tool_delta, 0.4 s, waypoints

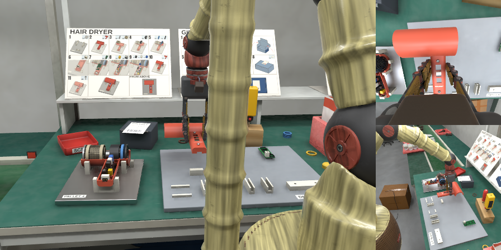R 27 354 970, -1 100 0, 100 1 10, 41. Base. Camera 475, 0 32 95, 100 -1 0

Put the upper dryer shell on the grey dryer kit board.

R515563532499501499491 B500500500
